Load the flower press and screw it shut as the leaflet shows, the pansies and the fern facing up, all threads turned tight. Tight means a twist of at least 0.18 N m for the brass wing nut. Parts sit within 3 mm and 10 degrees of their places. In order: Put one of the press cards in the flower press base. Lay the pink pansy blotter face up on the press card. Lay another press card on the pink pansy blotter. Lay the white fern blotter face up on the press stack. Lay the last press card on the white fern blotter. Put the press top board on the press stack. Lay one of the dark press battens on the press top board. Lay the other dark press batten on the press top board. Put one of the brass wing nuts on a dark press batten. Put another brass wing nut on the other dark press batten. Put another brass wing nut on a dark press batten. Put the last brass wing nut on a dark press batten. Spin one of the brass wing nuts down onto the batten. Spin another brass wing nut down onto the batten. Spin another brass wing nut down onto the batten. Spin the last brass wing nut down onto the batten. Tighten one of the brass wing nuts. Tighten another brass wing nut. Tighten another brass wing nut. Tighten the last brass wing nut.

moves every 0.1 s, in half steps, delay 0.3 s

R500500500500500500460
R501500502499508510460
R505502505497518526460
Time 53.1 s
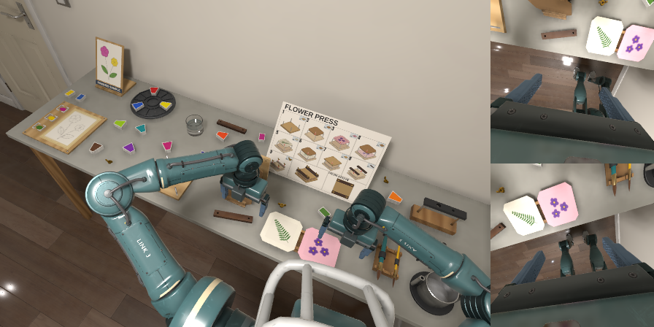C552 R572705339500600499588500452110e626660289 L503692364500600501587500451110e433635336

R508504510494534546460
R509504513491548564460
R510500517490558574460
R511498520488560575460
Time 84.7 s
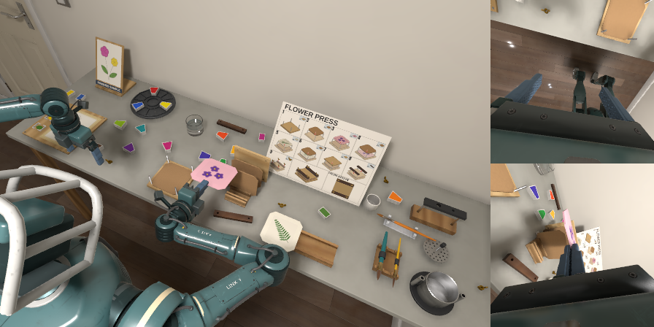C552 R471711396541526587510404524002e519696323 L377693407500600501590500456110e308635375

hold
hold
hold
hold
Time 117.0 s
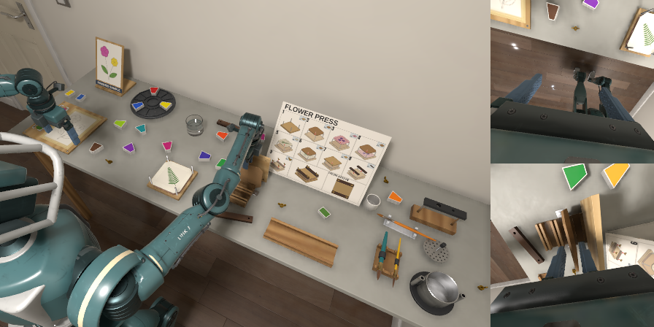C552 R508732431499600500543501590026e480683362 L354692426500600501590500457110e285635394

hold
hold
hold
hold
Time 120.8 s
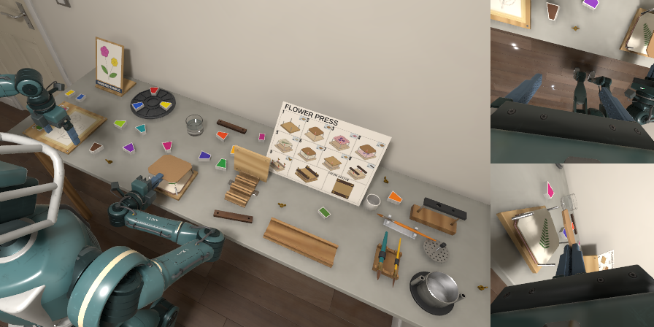C552 R429732416542526587511403523003e478722347 L354693426500600501590500457110e286635394

R495506505
R489512511499500498500
R486516513
R488516513e489498510
R493520511
R500528508
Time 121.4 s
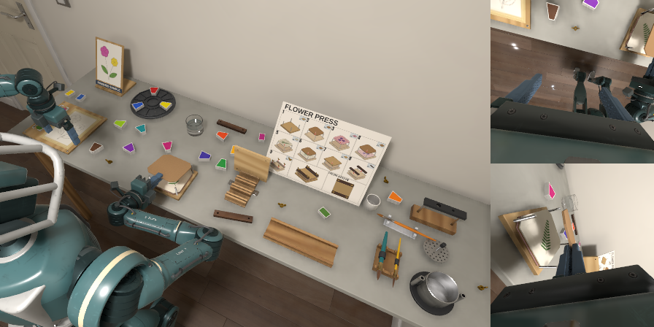C552 R427734418542526587510403524003e476722348 L354693426500600501590500457110e285635394

R504544507
R506554508
R504546507
R503530503500500500540
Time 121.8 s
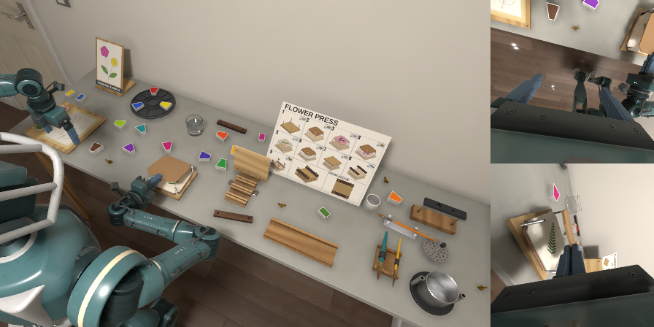C552 R427740420542526587510403524003e474724348 L354693426500600501590500457110e285635394

R502514501499498502540
R500504500500500500539
R500500500500500500500
hold
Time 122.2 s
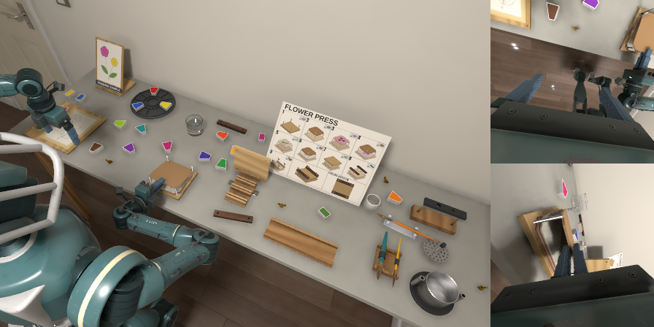C552 R427747421542526587510403524016e474726346 L354693426500600501590500457110e285635394

hold
hold
hold
hold
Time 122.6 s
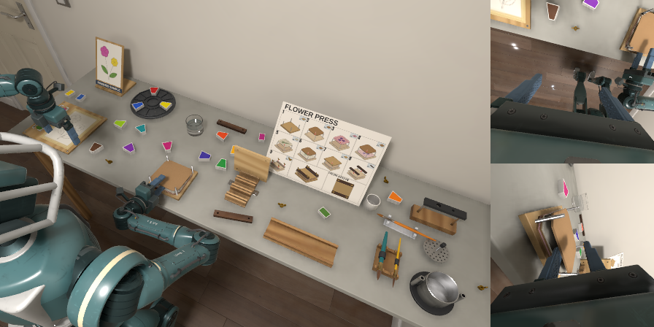C552 R427747421542526587510403524046e474726346 L354693426500600501590500457110e285635394

hold
R497500495
R495500488
R491498481
R490488477500500500485
R491456481e501488513
R497424489e506474522
